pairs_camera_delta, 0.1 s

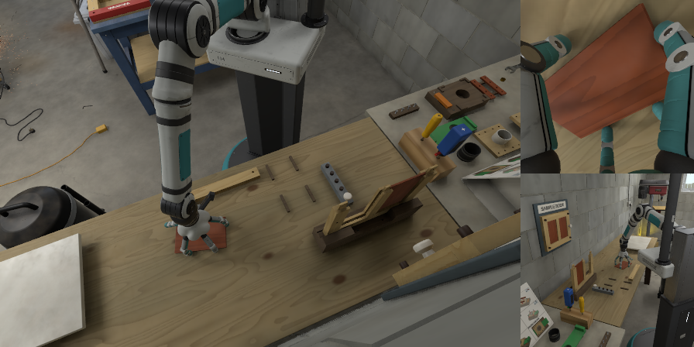R -195 204 927, 7 50 86, 9 86 -51, 127, tips 0 -72 147, 81 -26 147, 42 58 147, -42 58 147, -118 -38 124. Base. Camera 906, -7 -50 -86

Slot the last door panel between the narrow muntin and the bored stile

position x=-29 y=-1 z=+4 rotation rx=+0.8 ry=+5.0 rz=+8.6 grip=-1 thumb thumb_x=+0 thumb_y=+0 thumb_z=+0 index index_x=-2 index_y=+0 index_z=+2 middle middle_x=+0 middle_y=+0 middle_z=+0 ring ring_x=+2 ring_y=-2 ring_z=+0 little little_x=+0 little_y=+0 little_z=+0 | base forward=+0 left=+0 turn_left=+0.0
